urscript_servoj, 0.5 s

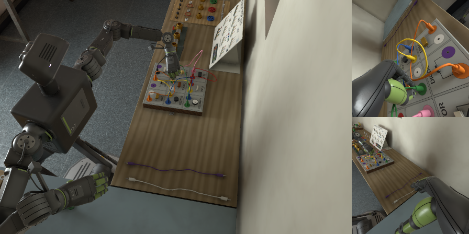R joints 71 74 -24 106 -52 97 -163, 320 -281 378, -31 39 -87, 77 64 1, 96, tips 15 -12 123, 21 106 124, 4 106 125, -13 107 122, -28 104 102. L joints 112 102 -119 86 125 -69 -99, 339 534 77, 24 8 -97, -34 94 -1, 0, tips 13 -37 124, 17 -53 124, 7 -45 65, -10 -42 57, -22 -41 53. Torso joints 398. Base. Camera 698 -531 1247, -18 56 -81, 94 33 2
servoj([1.2428, 1.2930, -0.4205, 1.8526, -0.9122, 1.6967, -2.8377]) # right
rq_move(0) # right
set_thumb([0.015, -0.012, 0.123]) # right
set_index([0.021, 0.106, 0.124]) # right
set_middle([0.004, 0.106, 0.125]) # right
set_ring([-0.013, 0.107, 0.122]) # right
set_little([-0.028, 0.104, 0.102]) # right
servoj([1.9600, 1.7869, -2.0804, 1.5095, 2.1754, -1.2077, -1.7284]) # left
rq_move(255) # left
set_thumb([0.013, -0.037, 0.124]) # left
set_index([0.017, -0.053, 0.124]) # left
set_middle([0.007, -0.045, 0.065]) # left
set_ring([-0.010, -0.042, 0.057]) # left
set_little([-0.022, -0.041, 0.053]) # left
set_torso([0.398])
set_base([0.000, 0.000, 0.0000])

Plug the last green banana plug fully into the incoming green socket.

servoj([1.2458, 1.2921, -0.4200, 1.8500, -0.9112, 1.6995, -2.8372]) # right
servoj([1.9756, 1.8017, -2.0534, 1.5265, 2.1437, -1.2512, -1.6892]) # left
rq_move(221) # left
set_thumb([0.015, -0.026, 0.124]) # left
set_index([0.015, -0.068, 0.125]) # left
set_middle([0.007, -0.042, 0.073]) # left
set_ring([-0.010, -0.039, 0.063]) # left
set_little([-0.022, -0.040, 0.055]) # left
set_torso([0.397])
set_base([0.000, 0.000, -0.0003])
